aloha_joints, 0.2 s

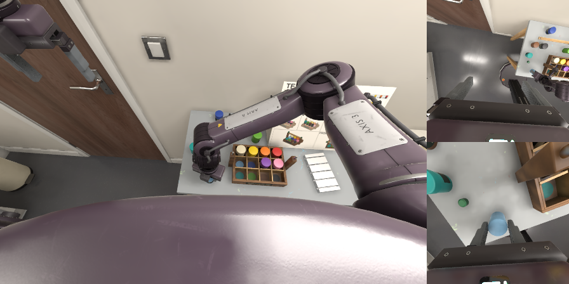R joints 80 3 -121 98 -60 -14 26, 318 18 49, 0 0 -100, -38 -92 0, 44. L joints -10 139 22 109 -77 47 129, 421 334 472, 0 0 -100, 0 -100 0, 110. Torso joints 887. Base. Head 0 62. Camera 120 2 728, 47 0 -88, 0 -100 0
[-0.168, 2.425, 0.391, 1.897, -1.345, 0.824, 2.248, 1.00, 1.400, 0.060, -2.116, 1.716, -1.045, -0.248, 0.457, 0.40, 0.887, 0.000, 0.000, 0.000, 0.000, 1.083]

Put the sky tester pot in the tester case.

[-0.168, 2.425, 0.391, 1.897, -1.345, 0.824, 2.248, 1.00, 1.401, 0.060, -2.115, 1.716, -1.047, -0.246, 0.458, 0.08, 0.887, 0.000, 0.000, 0.000, 0.002, 1.081]
